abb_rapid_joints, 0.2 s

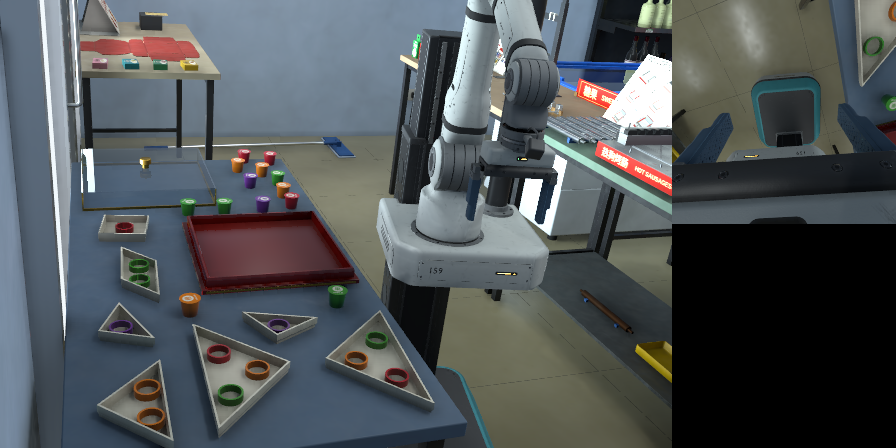R joints 2 -2 119 0 63 -2, 429 -12 1025, 0 0 -100, 0 -100 0, 110. Torso joints 415. Base. Camera 1524 -425 1478, -91 11 -40, 8 99 9
MoveAbsJ [1.8,-1.9,119.5,-0.1,62.5,-1.8], vmax, fine, tool0;
g_MoveTo 110.0;
Set_torso [414.8];
Set_base [0.0,0.0,0.0];

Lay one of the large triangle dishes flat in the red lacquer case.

MoveAbsJ [1.9,-2.1,119.6,0.0,62.5,-1.9], vmax, fine, tool0;
Set_base [44.7,-0.1,3.3];
